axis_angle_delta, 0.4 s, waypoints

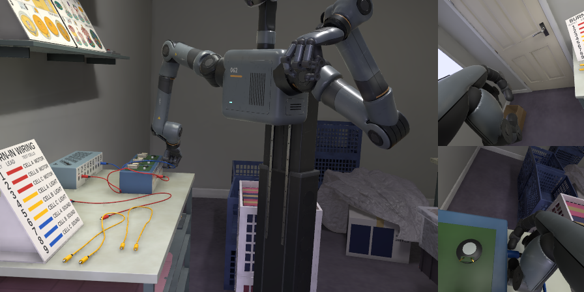R 11 -634 852, 26 -18 -95, -87 -46 -15, 4, tips 13 32 107, 25 60 109, 6 45 63, -14 43 56. L 393 439 1299, 20 -2 -98, -97 11 -20, 10, tips 18 -28 107, 26 -65 109, 6 -44 75, -13 -40 67. Base. Camera 1231 1115 1307, -65 -74 -16, -75 66 4

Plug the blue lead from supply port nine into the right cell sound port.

right position: -0.1 0.1 0.9; thumb: 0.3 -0.1 0.1; index: 0.0 0.1 0.0; middle: 0.0 -0.2 0.8; ring: 0.0 -0.3 0.8
left position: 0.0 0.0 0.0; gripper: 1.0; thumb: 0.0 0.0 -0.1; index: 0.0 -0.1 0.0; middle: 0.0 0.0 0.0; ring: 0.0 -0.1 0.0
base: 0.0 0.0 -0.1
